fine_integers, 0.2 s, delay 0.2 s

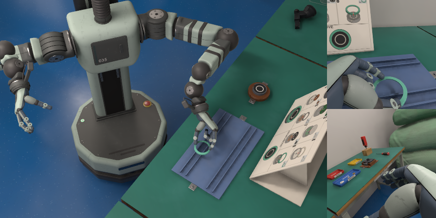R 436 -303 999, 63 63 -45, 72 -69 5, 81, tips 13 -10 103, 18 89 104, 3 90 105, -11 90 102. L 601 219 827, 56 -51 -65, -67 -74 1, 27, tips 13 -14 104, 12 -69 106, 6 -37 55, -8 -34 50. Base. Camera 1316 -151 2089, -58 18 -80, 31 95 -1
43627,-30275,99947,-21895,-9711,-13823,8060,1253,-1033,10330,1775,8898,10428,330,8962,10528,-1055,8989,10218,60120,21873,82735,24382,-9310,11095,2656,1274,-1400,10448,1244,-6931,10564,570,-3703,5521,-829,-3380,4993,0,0,0

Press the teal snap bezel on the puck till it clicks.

43654,-30261,99935,-21895,-9718,-13831,8060,1251,-1033,10330,1776,8897,10428,329,8961,10529,-1056,8988,10219,59677,22706,83278,24450,-9208,11105,1156,1239,-2105,10362,1284,-6186,10530,569,-3700,5422,-829,-3480,4867,-4,13,2
